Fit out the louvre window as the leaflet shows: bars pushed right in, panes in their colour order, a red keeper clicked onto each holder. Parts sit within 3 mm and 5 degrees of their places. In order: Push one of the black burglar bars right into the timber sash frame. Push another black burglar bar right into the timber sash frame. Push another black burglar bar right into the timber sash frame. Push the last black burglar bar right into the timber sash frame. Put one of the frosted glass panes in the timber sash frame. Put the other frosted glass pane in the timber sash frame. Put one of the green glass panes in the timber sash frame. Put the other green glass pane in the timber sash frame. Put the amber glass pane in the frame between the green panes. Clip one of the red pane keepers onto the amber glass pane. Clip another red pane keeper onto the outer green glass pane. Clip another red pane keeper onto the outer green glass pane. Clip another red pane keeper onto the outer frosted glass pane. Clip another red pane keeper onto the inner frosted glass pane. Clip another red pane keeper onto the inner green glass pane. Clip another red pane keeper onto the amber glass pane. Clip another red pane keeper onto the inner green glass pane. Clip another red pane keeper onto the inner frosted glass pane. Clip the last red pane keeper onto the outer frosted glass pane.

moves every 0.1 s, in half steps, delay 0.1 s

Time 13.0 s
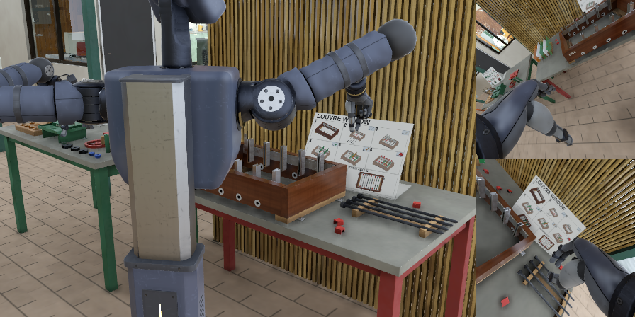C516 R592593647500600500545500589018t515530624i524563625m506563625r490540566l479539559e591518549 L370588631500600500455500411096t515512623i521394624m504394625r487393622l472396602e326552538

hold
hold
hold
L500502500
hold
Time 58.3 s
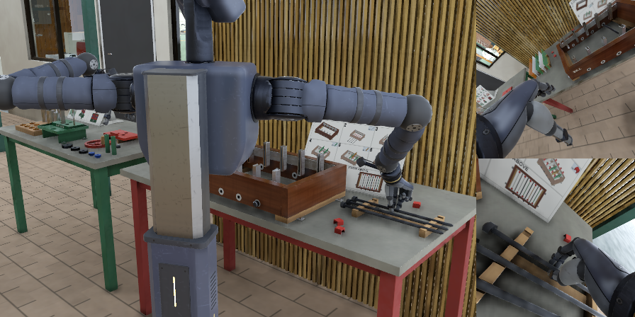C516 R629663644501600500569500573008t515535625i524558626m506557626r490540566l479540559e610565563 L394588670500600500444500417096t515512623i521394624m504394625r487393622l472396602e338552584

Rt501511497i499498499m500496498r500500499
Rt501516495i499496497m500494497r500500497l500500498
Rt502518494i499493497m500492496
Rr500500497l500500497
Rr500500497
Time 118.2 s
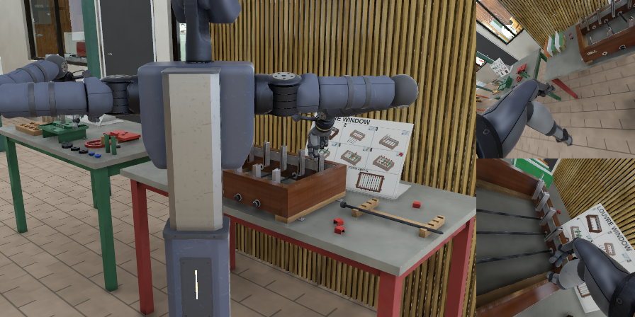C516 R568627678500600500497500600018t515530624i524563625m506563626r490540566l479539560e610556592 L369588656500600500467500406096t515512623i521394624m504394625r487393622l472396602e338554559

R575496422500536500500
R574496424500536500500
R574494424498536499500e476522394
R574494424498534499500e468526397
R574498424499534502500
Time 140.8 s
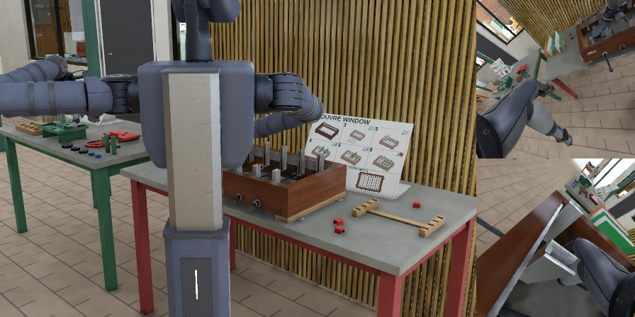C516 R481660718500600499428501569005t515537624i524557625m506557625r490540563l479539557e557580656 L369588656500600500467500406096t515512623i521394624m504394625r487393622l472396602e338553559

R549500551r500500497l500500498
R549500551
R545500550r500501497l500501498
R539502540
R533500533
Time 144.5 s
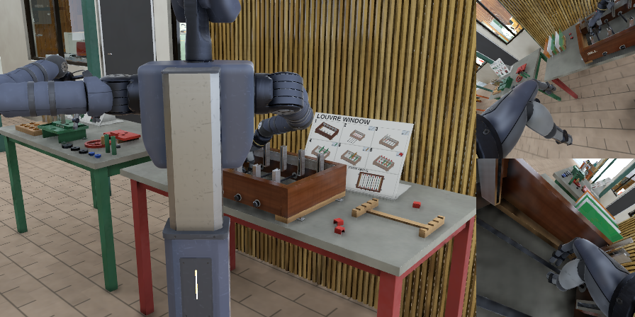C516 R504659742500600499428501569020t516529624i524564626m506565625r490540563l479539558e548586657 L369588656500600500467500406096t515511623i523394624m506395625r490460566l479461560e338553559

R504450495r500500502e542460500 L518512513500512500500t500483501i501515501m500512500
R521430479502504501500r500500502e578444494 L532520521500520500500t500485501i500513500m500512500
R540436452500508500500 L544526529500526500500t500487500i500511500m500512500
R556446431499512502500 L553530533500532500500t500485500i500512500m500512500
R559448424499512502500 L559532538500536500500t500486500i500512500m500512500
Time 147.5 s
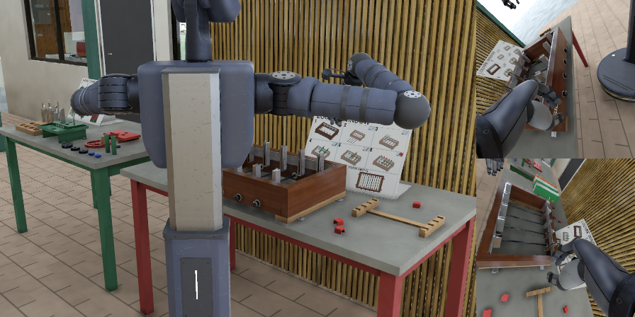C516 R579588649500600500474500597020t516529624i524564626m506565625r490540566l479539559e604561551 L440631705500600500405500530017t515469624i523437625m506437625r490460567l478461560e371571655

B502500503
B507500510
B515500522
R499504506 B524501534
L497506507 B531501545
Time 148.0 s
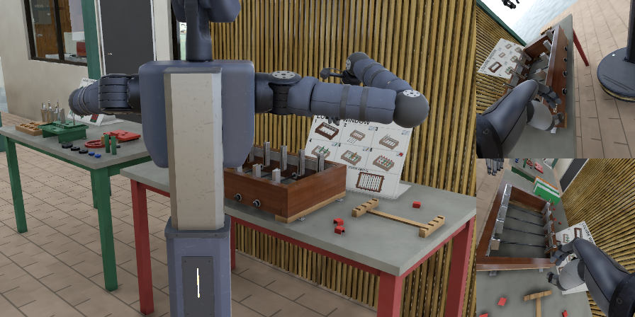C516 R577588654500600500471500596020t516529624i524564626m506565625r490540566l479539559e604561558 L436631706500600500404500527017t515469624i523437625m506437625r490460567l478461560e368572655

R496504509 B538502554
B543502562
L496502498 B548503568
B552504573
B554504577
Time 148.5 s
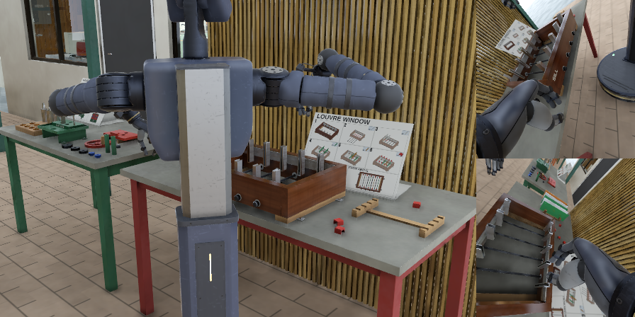C516 R554588696500600500452500588020t516529624i524564626m506565625r490540566l479539559e602561608 L406631718500600500400500507017t515469624i523437625m506437625r490460567l478461560e351571652

B555504577
B555504577
B554504575
B551504571
B547503566
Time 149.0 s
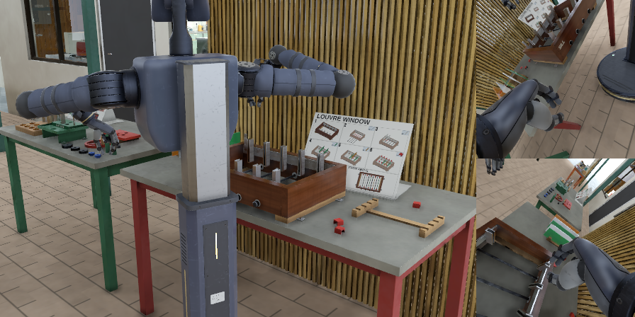C516 R510588745500600499428500570020t516529624i524564626m506565625r490540566l479539559e581561674 L362631722500600500403500477017t515469624i523437625m506437625r490460567l478461560e328571643

B542503559
L501500498 B537502550
B530502541
L503500499 B522501530
B514501519
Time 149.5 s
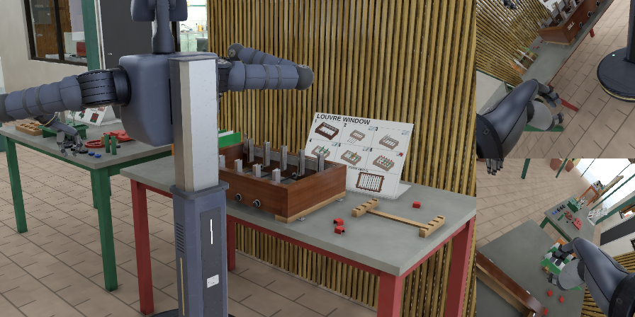C516 R469588771500600499415501553020t516529624i524564626m506565625r490540566l479539559e555561716 L330632717500600500410500457017t515469624i523437625m506437625r490460567l478461560e314572633

R506500496 L505500498 B506501508
R508500497 L506500501 B502501499
B503501490
B506501481
B509501472
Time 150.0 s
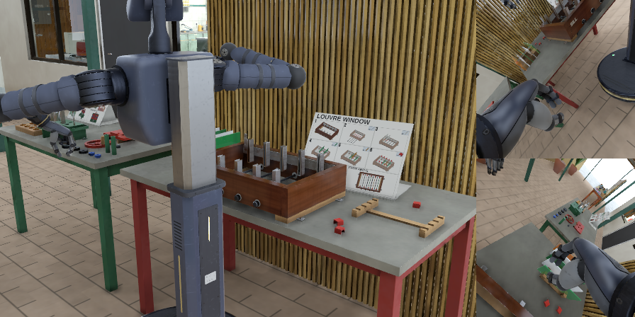C516 R464588774500600500414500551020t516529624i524564626m506565625r490540566l479539559e550561721 L326631717500600500411500455017t515469624i523437625m506437625r490460567l478461560e311572634

R499504502 L498504504 B512500463
B514500455
B516500447
L502500501 B518500441
B521499433
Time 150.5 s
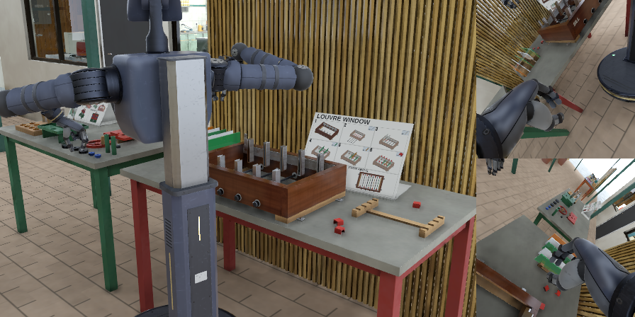C516 R479588775500600500422500562020t516529624i524564626m506565625r490540566l479539559e556561711 L333631739500600500405500468017t515469624i523437625m506437625r490460567l478461560e307572657

R499504502 B523499427
R502504501 L501504503500502500500 B524499422
B525498418
B526498414
B527498413
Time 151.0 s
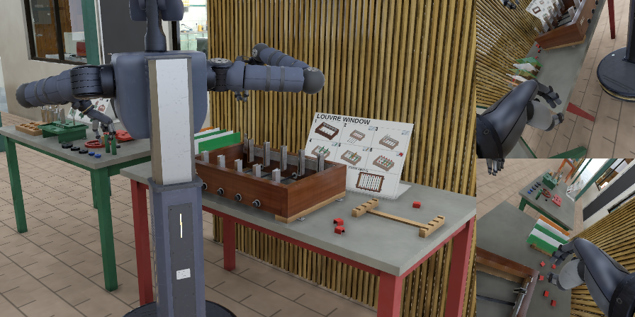C516 R505588771500600500440500580020t516529624i524564626m506565625r490540566l479539559e564561689 L355632774500600500400500494017t515469624i523437625m506437625r490460567l478461560e309572702

B527498412
L500502500 B527497411
B527497412
L503500499 B527497415
B526497419
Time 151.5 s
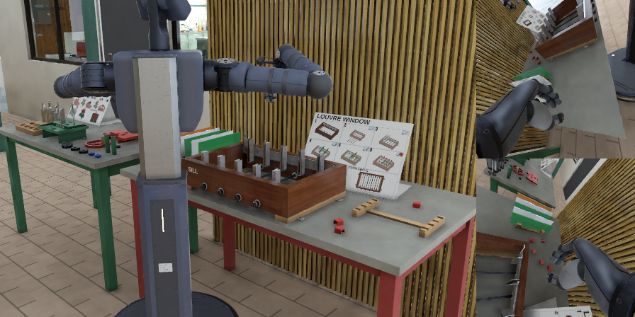C516 R534588758500600500468500595020t516529624i524564626m506565625r490540566l479539559e565561662 L393631806500600500403500525017t515469624i523437625m506437625r490460567l478461560e327572752

B525498422
L498502499 B523498427
B522498432
B520498438
R500502500 B518498446
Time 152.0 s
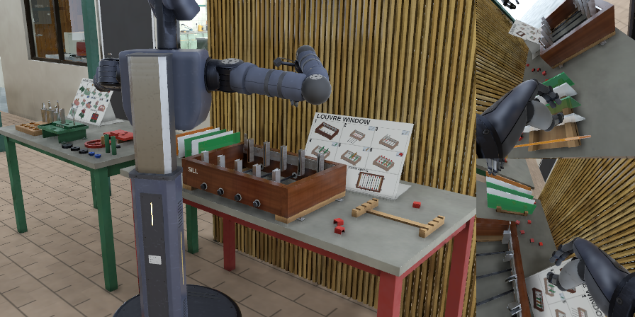C516 R556588738500600500496500600020t516529624i524564626m506565625r490540566l479539559e558561637 L434631825500600500414500551017t515469624i523437625m506437625r490460567l478461560e355572791

L498502499 B516498453
B514499461
B511499468
L497502501 B508499476
R498502499 B505499484
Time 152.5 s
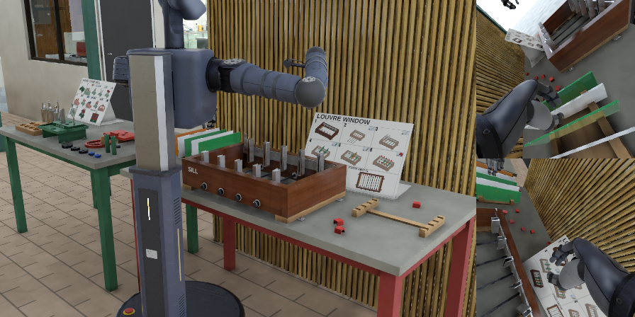C516 R567588724500600500513500599020t516529624i524564626m506565625r490540566l479539559e551561625 L461631830500600500424500565017t515469624i523437625m506437625r490460567l478461560e378572810

R499502502 L496500500500498500500 B502499493
hold
hold
hold
R500502500
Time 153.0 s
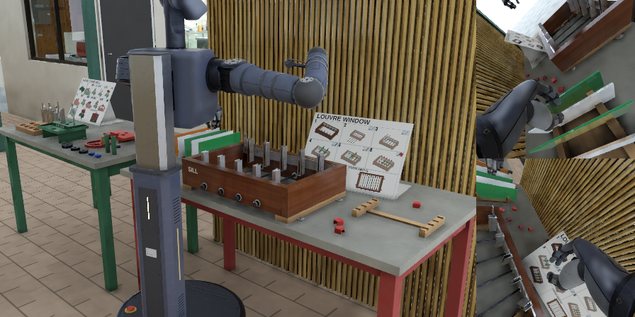C516 R568588722500600500516500599020t516529624i524564626m506565625r490540566l479539559e550561623 L465631831500600500426500567017t515469624i523437625m506437625r490460567l478461560e381572813

hold
hold
L504526500 B500500500
L511550501500502500500
L511552501
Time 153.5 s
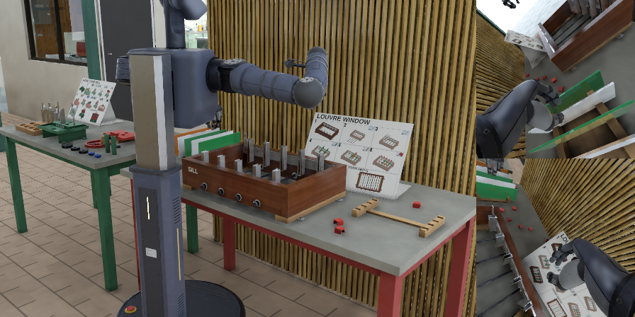C516 R568588722500600500516500599020t516529624i524564626m506565625r490540566l479539559e550561623 L465633831500600500426500567017t515469624i523437625m506437625r490460567l478461560e382573813

L506542501
L501536498
L498534499
L500522500
hold
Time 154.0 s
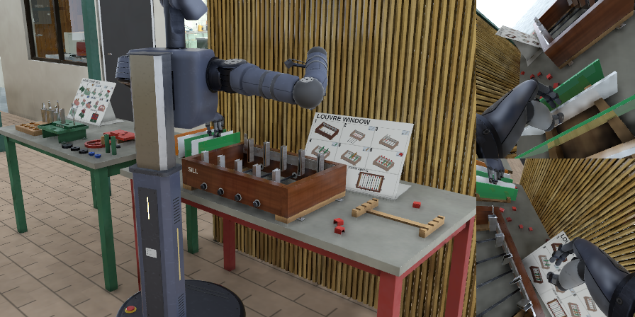C516 R568588722500600500516500599020t516529624i524564626m506565625r490540566l479539559e550561623 L467644831500600500426500568017t515469624i523437625m506437625r490460567l478461560e385578812

hold
Lt500496500i500503500m500504500
Lt500495500i500504500
Lt500495500m500504500
Lt500496500i500504500m500505500
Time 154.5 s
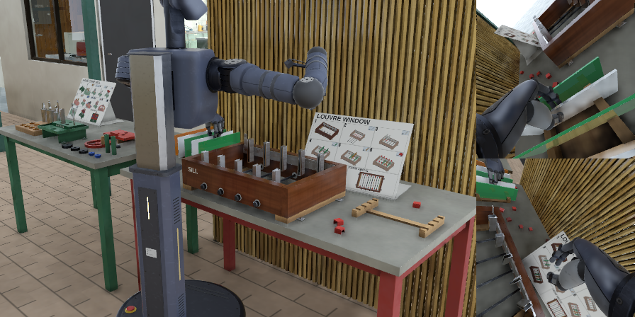C516 R568588722500600500516500599020t516529624i524564626m506565625r490540566l479539559e550561623 L467645831500600500426500567011t515466624i523439625m506440625r490460567l478461560e386579812

Lt500496500i500504500
Lt500496500i500504500m500505500
Lt500499500i500504500m500505500
Lt500501500i500505500m500500499
Li500505500m500499499
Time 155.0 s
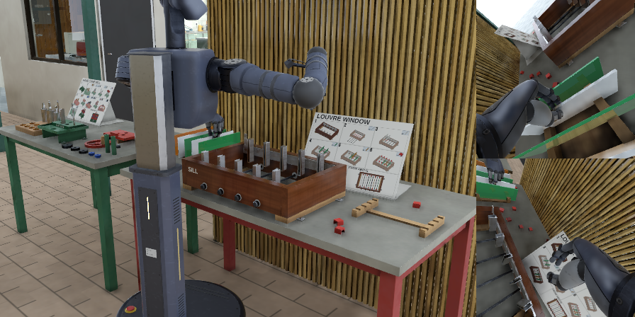C516 R568588722500600500516500599020t516529624i524564626m506565625r490540566l479539559e550561623 L467645831500600500426500567002t515463625i524445625m506445626r490460567l478461560e386579812

Lt500492498i500501500m500503499r500500499l500500499
Lt501485495i499502498m500506498r500500497l501500497
Lt502481494i498504497m500508497
Lt502484495i498506497r500500497l501499497
Lm499508496r500500497l501499497
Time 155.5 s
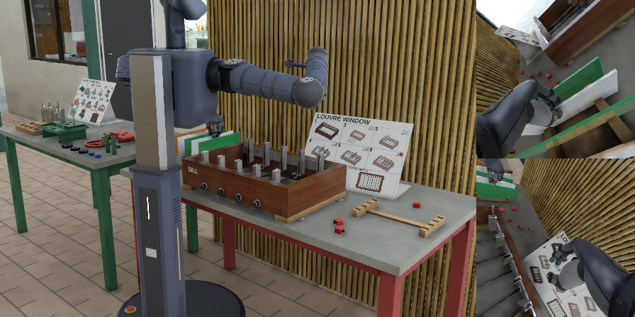C516 R568588722500600500516500599020t516529624i524564626m506565625r490540566l479539559e550561623 L467645831500600500426500567000t515461624i524446625m507446625r490460564l479461558e386579812

Lr500500497
Lr500500497l500500498
hold
L500496500r500499497l500500498
L500468500e493478506
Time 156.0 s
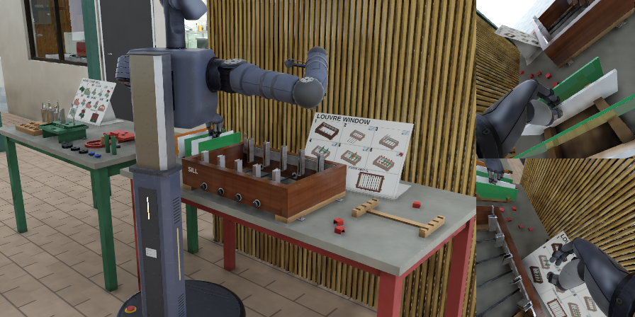C516 R568588722500600500516500599020t516529624i524564626m506565625r490540566l479539559e550561623 L467645831500600500426500568000t515461625i523446625m507446625r490460560l479460554e386579812

L499432502e487462509
L500404500m499509496r500499498l500499498e484452510
L501390498e484444510
L503386495e488446508
L502390490t501486494m499508496r499499499l500499499e490446507
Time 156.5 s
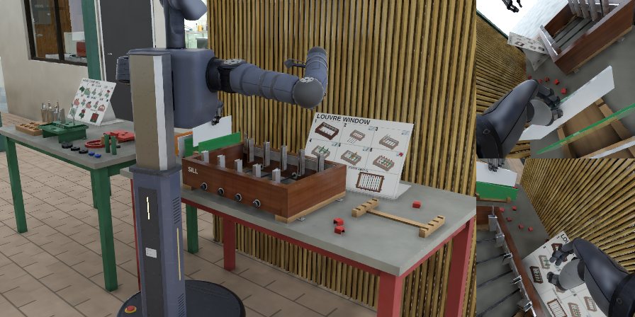C516 R568588722500600500516500599020t516529624i524564626m506565625r490540566l479539559e550561623 L467623831500600500426500568000t516461625i523445625m506447625r490459557l478459551e382570814

L509396476
L514404456498502499500
L522420433
L528442416
L533466405501500498500e504474502
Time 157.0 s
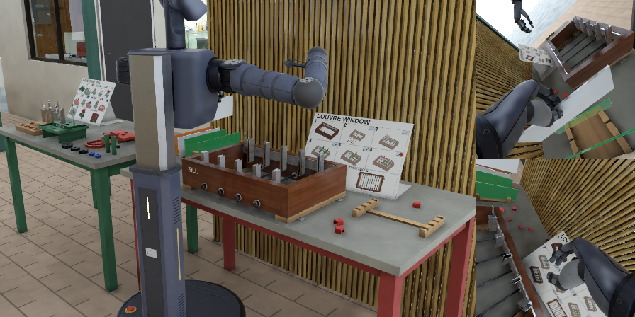C516 R568588722500600500516500599020t516529624i524564626m506565625r490540566l479539559e550561623 L471598819501600500427501568000t516461624i523445625m506447625r490458556l478458551e381559815

L535486400
L534500397
L535506395
L535510395
L535510395499500497500t500486495r500499500e540490503
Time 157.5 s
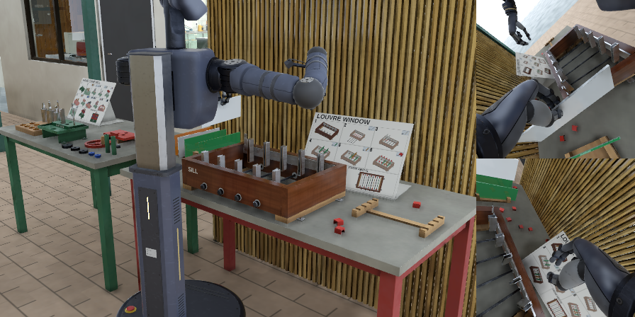C516 R568588722500600500516500599020t516529624i524564626m506565625r490540566l479539559e550561623 L480596792501600500427501568000t516461624i523445625m506447625r490458556l478458551e385555816

L535510395e547484502
L535508395e555484501
L535510395499500497500e565486497
L534510397e571484493
L534510397e578484489
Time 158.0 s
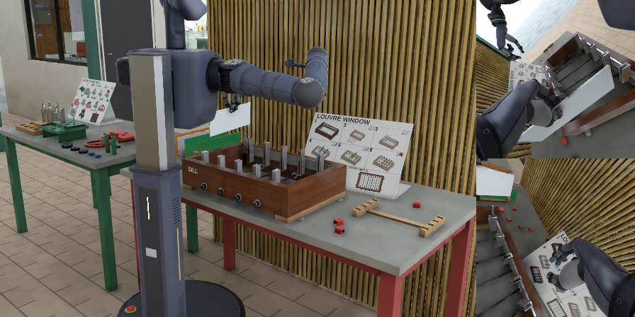C516 R568588722500600500516500599020t516529624i524564626m506565625r490540566l479539559e550561623 L489599766502600500427502568000t515461624i523445625m506447625r490457556l478458550e400553816

L533510394e588482481
L535508395499502497500e588484477
L533510399e589482468
L530508410
L524506423
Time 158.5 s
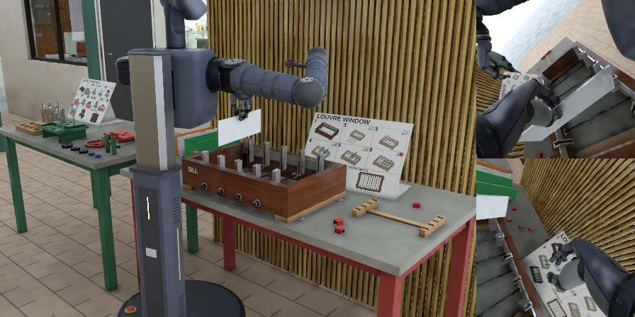C516 R568588722500600500516500599020t516529624i524564626m506565625r490540566l479539559e550561623 L500602735503600500428503569000t515461624i523445625m506447625r490457556l478458550e423549810

L517504444
L510504463
L506502483t499486495
L501500494
hold
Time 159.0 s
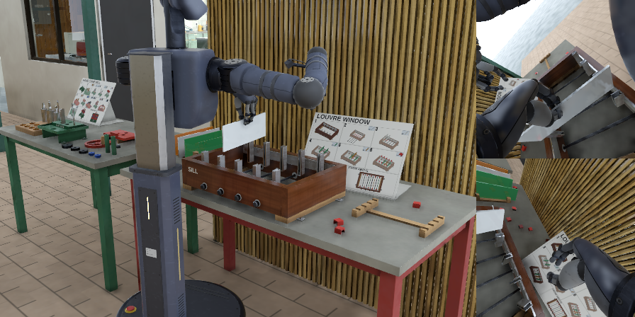C516 R568588722500600500516500599020t516529624i524564626m506565625r490540566l479539559e550561623 L504603724504600500427503569000t515461624i523445625m506447625r490457556l478458550e436548804

hold
hold
hold
hold
L498504499501506498500
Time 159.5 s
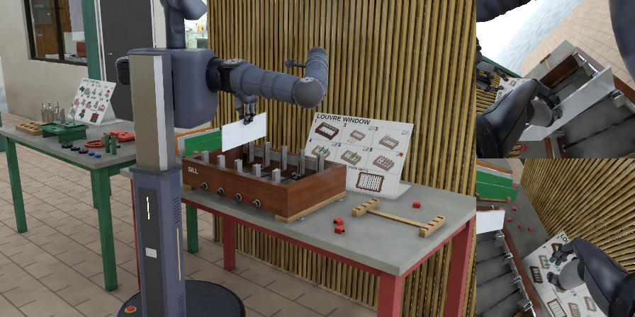C516 R568588722500600500516500599020t516529624i524564626m506565625r490540566l479539559e550561623 L504603724504600499427503569000t515461624i523445625m506447625r490457556l478458550e436548804

L498508499501510498500
L498510499501512498500
L498508499501510498500m500508495
L498504499
L498502499500502500500
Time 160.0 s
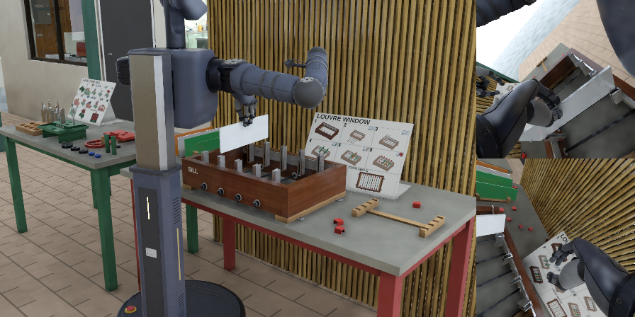C516 R568588722500600500516500599020t516529624i524564626m506565625r490540566l479539559e550561623 L504605724505600500433504574000t515461624i523445625m506447625r490457556l478458550e436550804

L498500499
hold
hold
hold
hold
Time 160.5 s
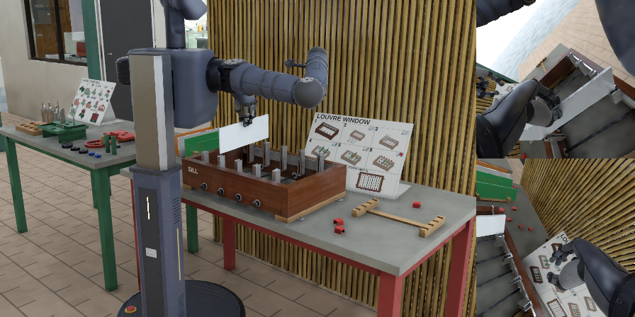C516 R568588722500600500516500599020t516529624i524564626m506565625r490540566l479539559e550561623 L503605724505600500434504575000t515461624i523446625m506447625r490457556l478458550e436550804

L498504499497500501500
L497508501495500502500
L497514501
L500516500
L498516499
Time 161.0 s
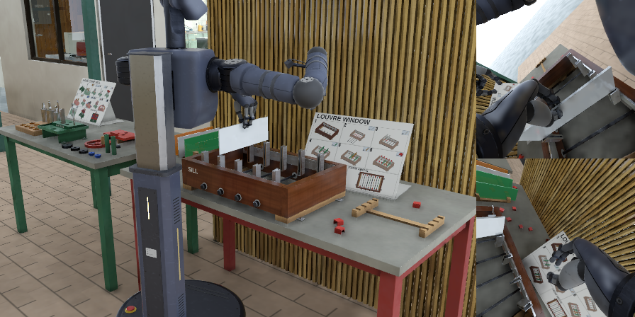C516 R568588722500600500516500599020t516529624i524564626m506565625r490540566l479539559e550561623 L503607724504600497434505575000t515461624i523445625m506447625r490457556l478458550e435552805

L498514499
L497510497
L495506496
L495508496
L498514499499500502500
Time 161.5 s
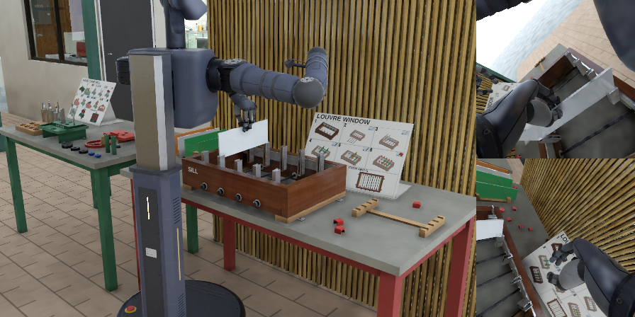C516 R568588722500600500516500599020t516529624i524564626m506565625r490540566l479539559e550561623 L503610723504600497434505575000t515461624i523445625m506447625r490457556l478458550e435554805

L501522503498500504500
L504526506497500503500t500487496m499509496
L505516504
hold
L498500499
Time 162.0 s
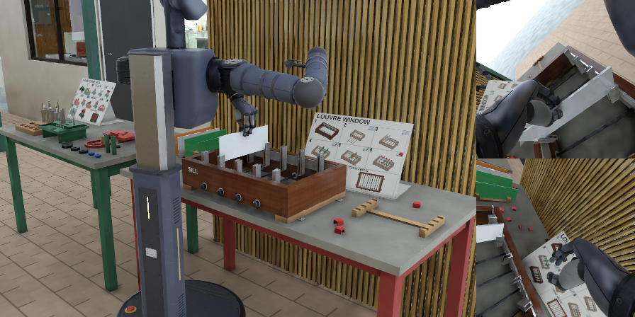C516 R568588722500600500516500599020t516529624i524564626m506565625r490540566l479539559e550561623 L503614724502600496434505575000t515462625i523446625m506447625r490457556l478458550e435558805

hold
hold
hold
L500522500502500501500e506498496
L500546500
L500558500
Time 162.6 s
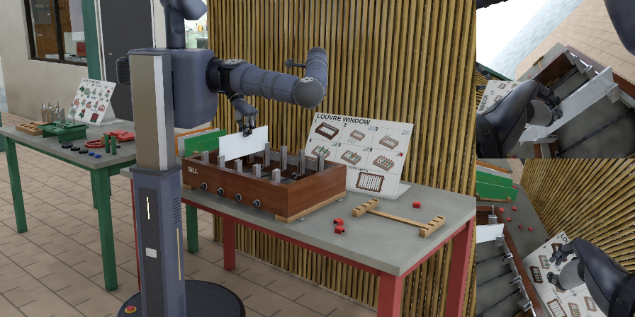C516 R568588722500600500516500599020t516529624i524564626m506565625r490540566l479539559e550561623 L503616724502600496434504575000t515462625i523446625m506447625r490457556l478458550e436558804

L500558500
L498552499
L498542499500500500500e498534495
L500530500e495534496
L500520500e495530496
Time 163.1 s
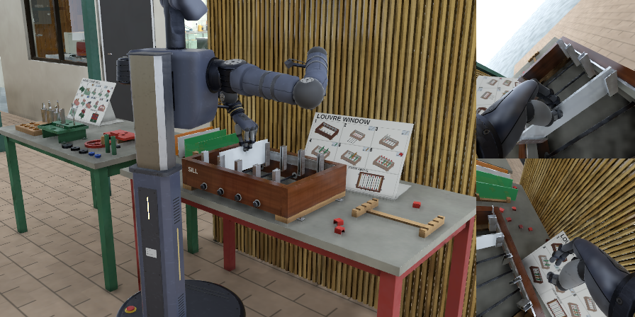C516 R568588722500600500516500599020t516529624i524564626m506565625r490540566l479539559e550561623 L503631724502600496434504575000t515462625i523446625m506447625r490457556l478458550e436568803

L500510500
hold
L497502501
hold
L500504500t500490496i500504498m499507496
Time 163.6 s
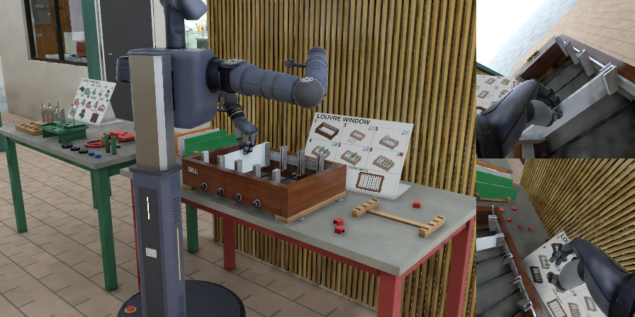C516 R568588722500600500516500599020t516529624i524564626m506565625r490540566l479539559e550561623 L503633724502600496434504575000t515462625i523446625m506447625r490457556l478458550e435572803

Lt500496499i500501500m500502499
Lt500501500i500499500m500499500
Lt500502500i500498500m500498500
Lt500503500i500497500m500497500
Lt500504500i500495500m500496500
Lt500506500i500494500m500492500r500502504l500501504
Lt500504500r500501504l500501503
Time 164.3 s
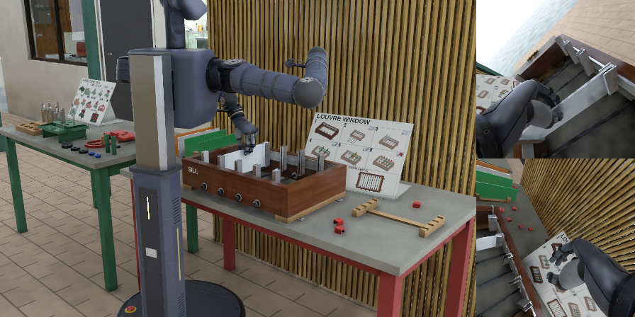C516 R568588722500600500516500599020t516529624i524564626m506565625r490540566l479539559e550561623 L503633724502600497434504575009t515467625i523441625m506443625r490457556l478458551e435572803

Lr500502507l501502505
Ll501501502
L497496501r500501505l501502503
L497464503r500500502l501501503
L495436511r500500502
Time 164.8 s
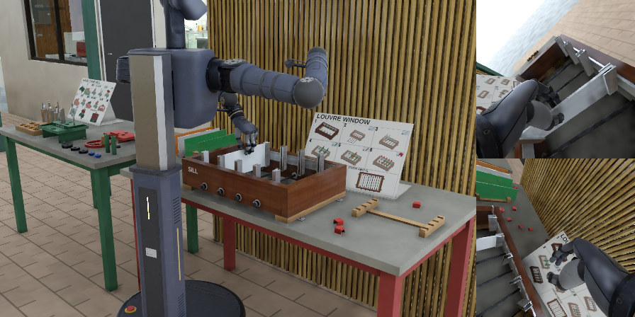C516 R568588722500600500516500599020t516529624i524564626m506565625r490540566l479539559e550561623 L503632724502600496433504575017t515470625i523438625m506437625r490460564l479461557e435572803

L482438540
L467458571502498501500l500500501
L460484592
L457502599499498502500
L457512599499498502500l500499501
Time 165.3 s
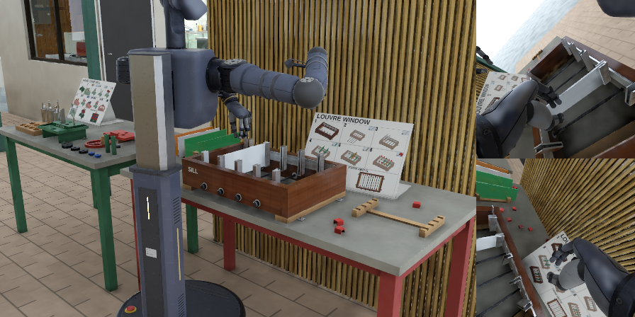C516 R568588722500600500516500599020t516529624i524564626m506565625r490540566l479539559e550561623 L496620740502600497433503574017t515470625i523438625m506437625r490460566l479462559e423563810

L457514599502498501500
L457514599502498501500e412498515
L455512598e416494510
L455512598501498503500
L457512599
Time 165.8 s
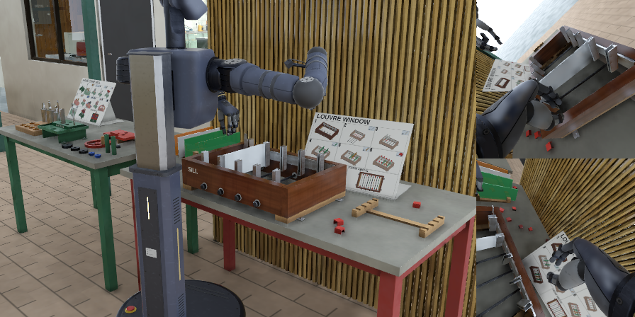C516 R568588722500600500516500599020t516529624i524564626m506565625r490540566l479539559e550561623 L484623767501600498431503573017t515470625i523438625m506437625r490460566l479461560e398564815

L459512600502498501500
L457514599502496501500
L457514599
L457512599e457498493
L457512599502498501500e468496494
